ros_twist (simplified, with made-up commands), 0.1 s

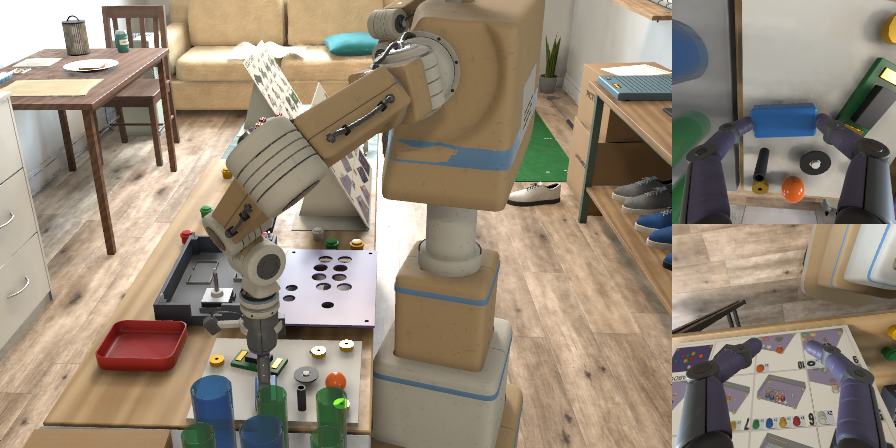R 239 -371 163, 0 0 -100, -13 99 0, 46, tips 0 -32 146, 0 31 147. L 205 439 32, 0 0 -100, 44 -90 0, 64, tips 0 41 146, 0 -40 146. Base. Camera -229 1249 749, 32 -85 -43, -94 -35 -2

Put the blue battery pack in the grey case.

right_twist: {linear: {x: 0.000, y: 0.000, z: 0.000}, angular: {x: 0.00, y: 0.00, z: 0.00}}
right_gripper: {position: 0.046}
right_thumb: {thumb_x: 0.000, thumb_y: 0.000, thumb_z: 0.000}
right_index: {index_x: 0.000, index_y: 0.000, index_z: 0.000}
left_twist: {linear: {x: 0.001, y: 0.001, z: 0.092}, angular: {x: 0.00, y: 0.00, z: 0.00}}
left_gripper: {position: 0.049}
left_thumb: {thumb_x: 0.000, thumb_y: 0.000, thumb_z: 0.000}
left_index: {index_x: 0.000, index_y: 0.000, index_z: 0.000}
cmd_vel: {linear: {x: 0.000, y: 0.000}, angular: {z: 0.00}}
